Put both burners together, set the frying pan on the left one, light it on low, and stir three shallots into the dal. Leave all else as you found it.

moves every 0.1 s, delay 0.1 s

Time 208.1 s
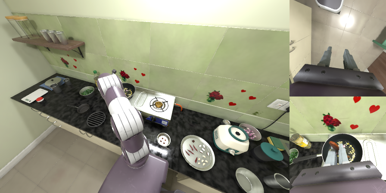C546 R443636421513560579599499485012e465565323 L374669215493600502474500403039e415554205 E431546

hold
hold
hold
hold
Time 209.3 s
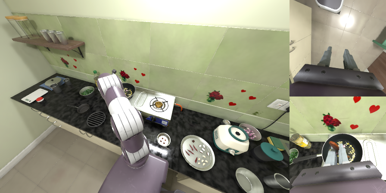C546 R443636421513560579599499485012e465565323 L374669215493600502474500403039e415554205 E431546

hold
R494501499498500500500
R486499499497500499500
R479498502497500498500
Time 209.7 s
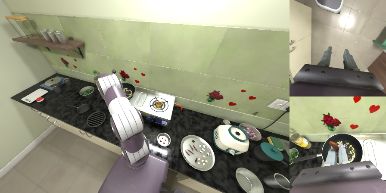C546 R441636420513561578599498485012e463565323 L374669215493600502474500403039e415554205 E431546

R477498506498499499500
R479498510499499499500
R485498514
R494498519
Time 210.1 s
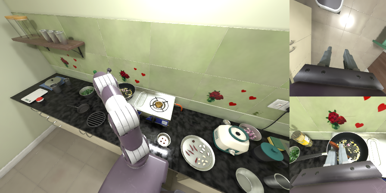C546 R432636424514563576599495486012e458568328 L374669215493600502474500403039e416554204 E431546

R502498523500500501500
R510498524
R517498523
R524498518
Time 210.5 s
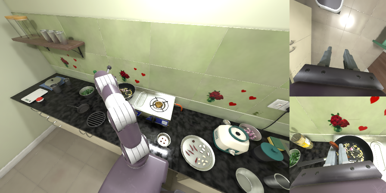C546 R434636433514564576599496485012e458572334 L374669215493600502474500403039e416554204 E431546

R527498512
R529498504
R528498497
R525498489
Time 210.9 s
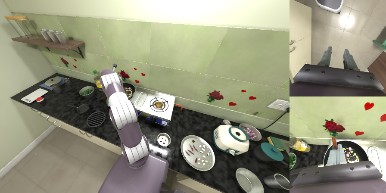C546 R444636438514563576599496486004e464570335 L374669215493600502474500403039e415554204 E431546

R520498482
R513499475
R504499470
R492499467
